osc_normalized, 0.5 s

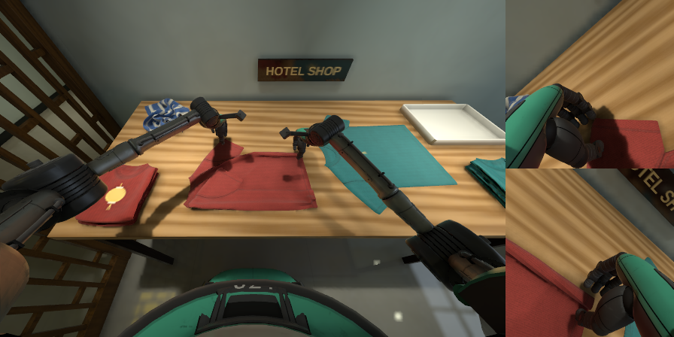R 555 -172 842, 0 1 -100, 100 1 0, 32, tips 15 23 124, 21 71 125, 4 70 125, -12 71 122, -28 72 109. L 634 121 842, 0 0 -100, -100 -1 0, 32, tips 14 -23 124, 21 -70 125, 4 -70 125, -12 -70 122, -28 -73 109. Base. Head 0 48. Camera 117 0 1322, 60 0 -80, 0 -100 0

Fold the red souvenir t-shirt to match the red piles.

[0.003, 0.002, -0.122, 0.000, 0.000, 0.000, 0.34, 0.000, 0.000, 0.000, 0.000, 0.000, 0.000, 0.000, 0.000, 0.000, 0.000, 0.000, 0.000, 0.000, 0.000, 0.000, -0.002, -0.002, -0.128, 0.000, 0.000, 0.000, 0.33, 0.000, 0.000, 0.000, 0.000, 0.000, 0.000, 0.000, 0.000, 0.000, 0.000, 0.000, 0.000, 0.000, 0.000, 0.000, 0.000, 0.000, 0.000, 0.000, 0.000]
